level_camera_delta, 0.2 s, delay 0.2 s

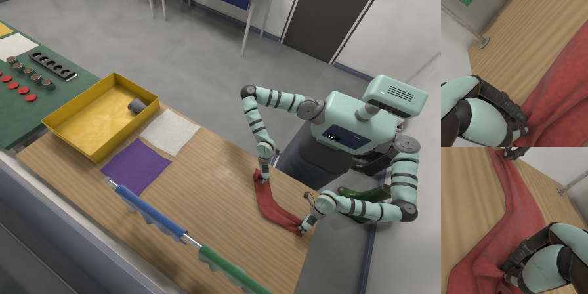R 328 1008 427, 0 100 0, 6 0 -100, 0, tips 10 40 102, 18 44 104, 2 47 104. L 490 1008 186, 0 100 0, 54 0 84, 0, tips 13 -37 103, 18 -47 105, 3 -43 103. Base. Camera 1832, 8 85 52, 100 -10 0

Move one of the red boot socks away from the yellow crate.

R505507501t506523487i499484492m502492496 L502507504t504476487i499518491m501506497 B500500500
